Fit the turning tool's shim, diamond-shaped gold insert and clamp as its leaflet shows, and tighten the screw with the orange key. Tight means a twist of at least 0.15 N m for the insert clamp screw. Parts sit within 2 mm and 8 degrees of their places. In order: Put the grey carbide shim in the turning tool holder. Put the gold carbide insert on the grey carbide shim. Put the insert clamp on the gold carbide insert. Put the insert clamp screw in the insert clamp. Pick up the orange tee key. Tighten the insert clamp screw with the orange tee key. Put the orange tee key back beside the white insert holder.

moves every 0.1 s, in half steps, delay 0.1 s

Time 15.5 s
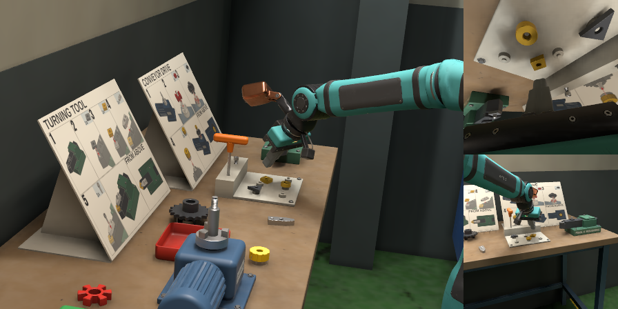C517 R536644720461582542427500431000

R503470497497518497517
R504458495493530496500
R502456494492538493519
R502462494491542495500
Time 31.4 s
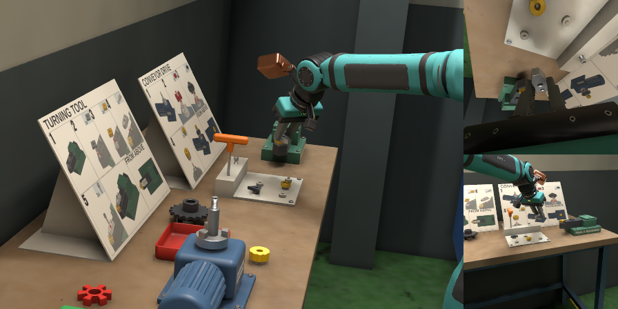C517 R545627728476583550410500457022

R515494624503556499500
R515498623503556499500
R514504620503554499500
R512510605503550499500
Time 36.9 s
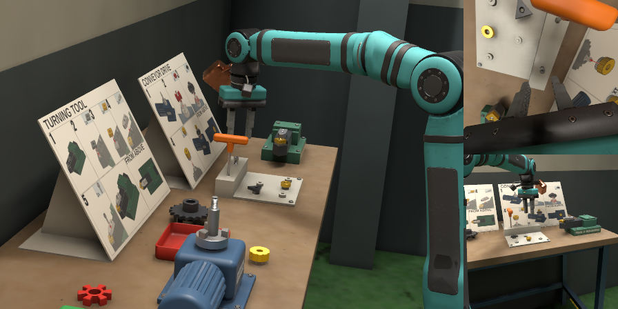C517 R517629723500600501405500468037

R499498496
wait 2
R501512498500500500496
R501528498500500500490
R501546498
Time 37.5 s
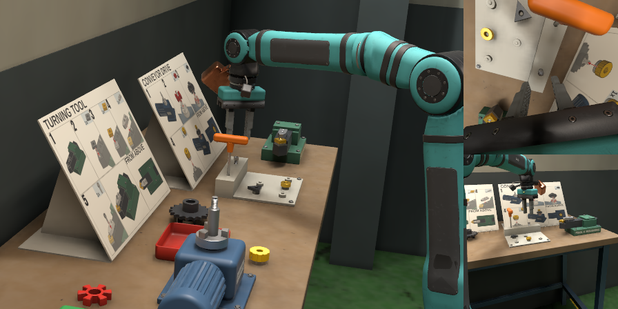C517 R517630722500600500405500467034

R501554498
R501550498
R501538498
R501524498
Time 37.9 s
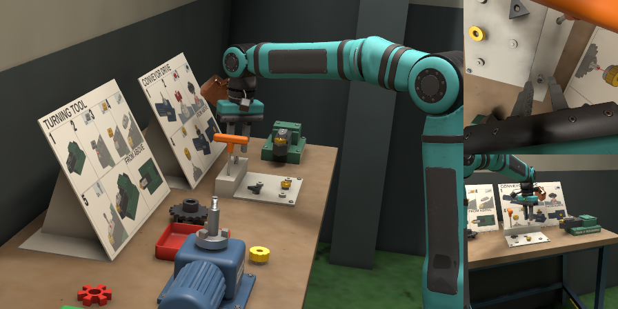C517 R517640722500600500405500467027

R501514498
hold
hold
hold
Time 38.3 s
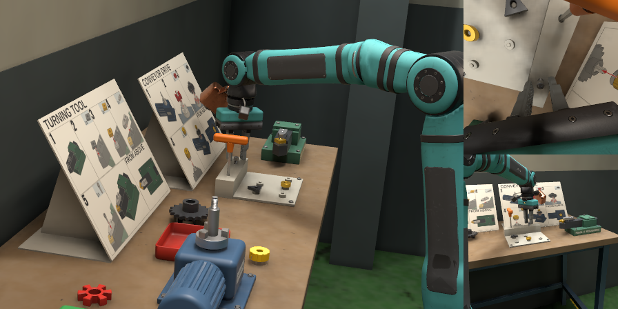C517 R517643723500600500405500467027

R501498496501500498473
hold
R501498498
hold
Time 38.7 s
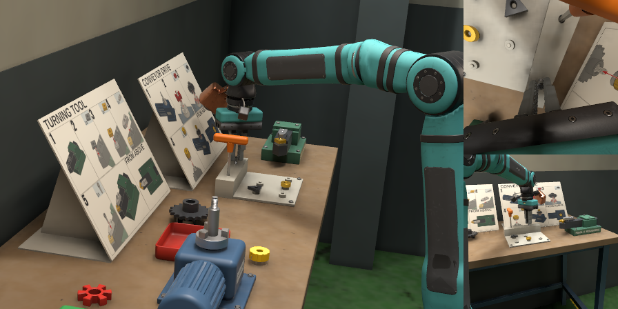C517 R517643722501600500405501467012

hold
R501492498
R501482498
R501462496
R501446496
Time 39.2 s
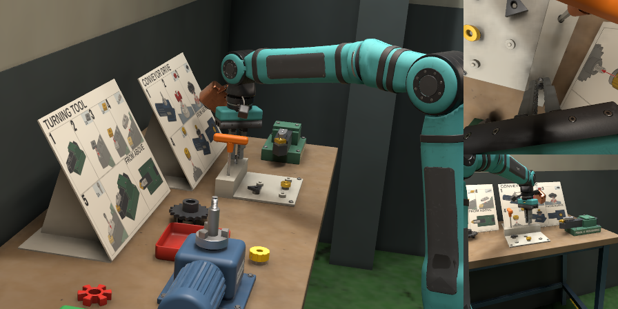C517 R517642723501600500405501467012

R501444496
R503456499
R503476499
hold
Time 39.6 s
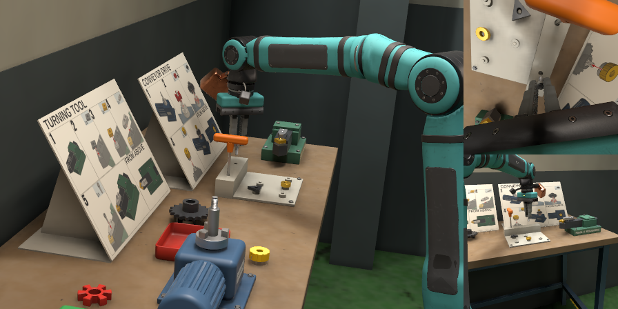C517 R517633722501600500405501467012

R501496498
hold
hold
R507492504499486502500
R513488513499468502500
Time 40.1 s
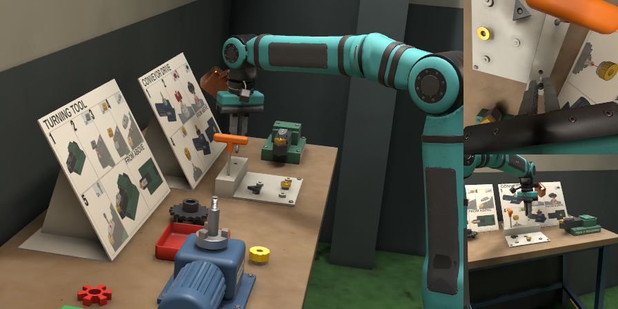C517 R517633723501600500406501467012

R522482524500446500500
R526478531500430500500
R529476539500420500500
R533476540500416500500
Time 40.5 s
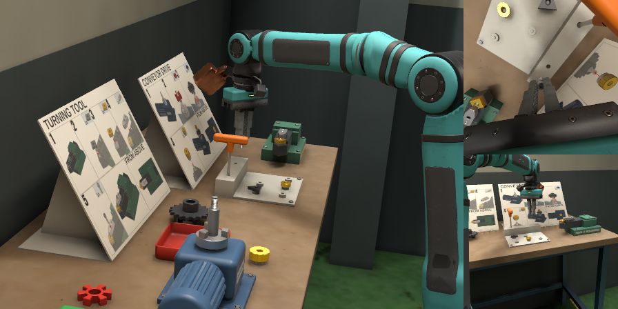C517 R520630728500600500424500435012

R533478540500416500500
R533478540500416500500
R533482540498416499500
R533482540498416499500
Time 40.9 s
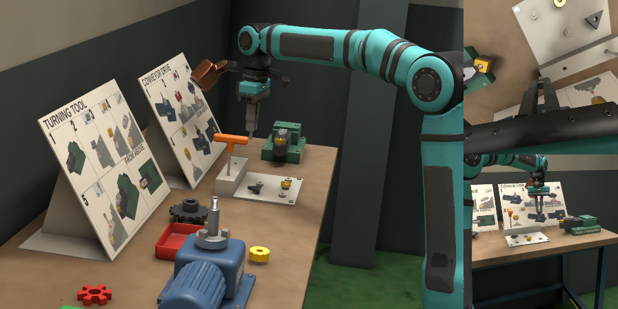C517 R526626736500600500468500405012

R531484540500416500500
R532486538500416500500
R532488538500416500500
R533488540500416500500
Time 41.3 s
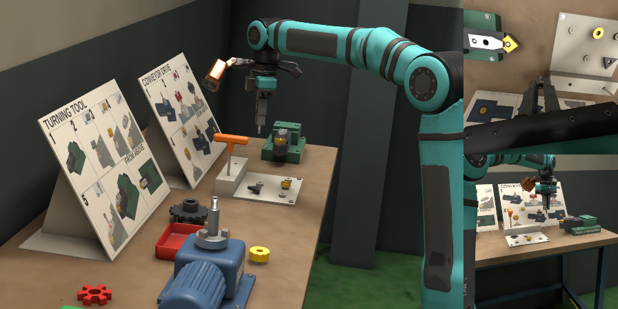C517 R532624743500600500523500403012

R533490540500416500500
R533490540501416498500
R533492540501416498500
R531494540501416498500
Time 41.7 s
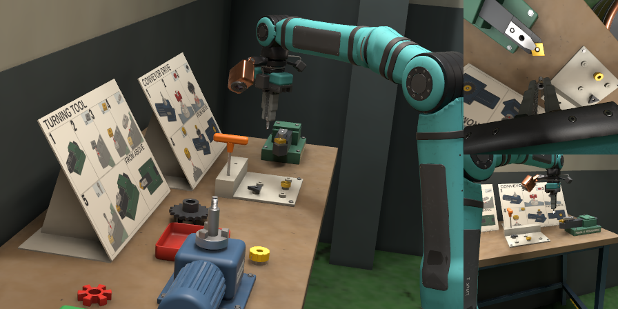C517 R538622752500600500570500429012

R533496540499416497500
R533498540501416498500
R533498540501416498500
R532500538501416498500
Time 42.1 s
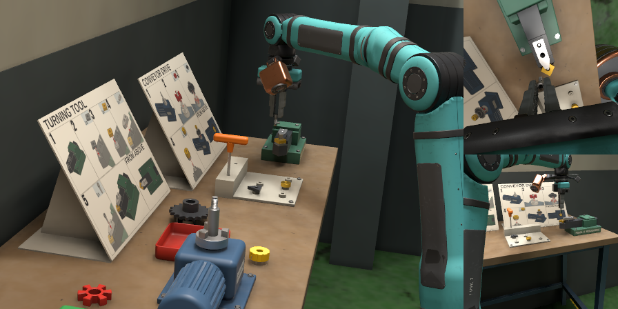C517 R543622760501600500597499476012

R527506534501426498500
R522512528501440498500
R516514516501464498500
R507514504
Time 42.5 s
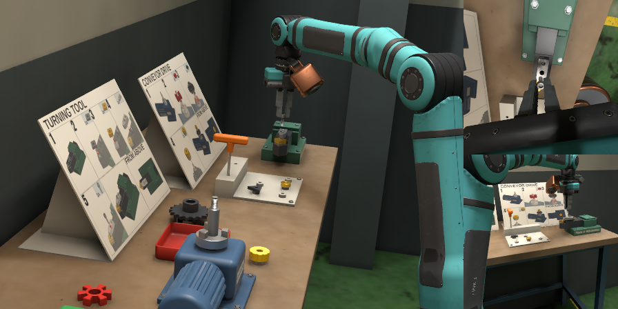C517 R548624766501600500598499521012

R503508499502496501500
hold
hold
hold
